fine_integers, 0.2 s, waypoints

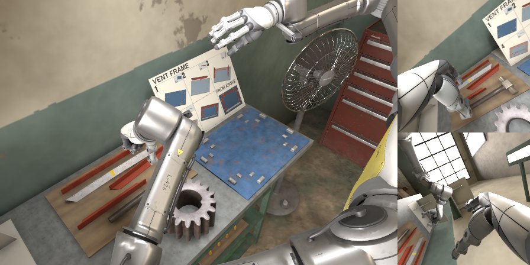R 559 -75 472, 50 55 -66, -7 79 61, 104, tips 9 -10 133, 25 112 135, 6 113 135, -11 113 131. L 628 201 246, 0 0 -100, -99 14 0, 26, tips 15 -22 122, 17 -80 124, 7 -47 80, -11 -43 71. Base. Camera 177 543 834, 44 -58 -68, -79 -61 0
55912,-7488,47183,1353,24680,8635,10370,875,-1008,13304,2486,11239,13487,647,11278,13530,-1136,11324,13130,62836,20070,24553,-20603,23688,-14,2562,1499,-2176,12173,1655,-7997,12403,665,-4718,8047,-1116,-4346,7138,0,0,0

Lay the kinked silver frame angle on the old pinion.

60303,-10018,41246,6095,25977,7143,10370,877,-993,13309,2491,11221,13493,655,11266,13535,-1140,11305,13136,62837,20099,24539,-20609,23695,-23,2573,1473,-2167,12168,1618,-8009,12402,594,-4717,8007,-1120,-4354,7139,7,0,0
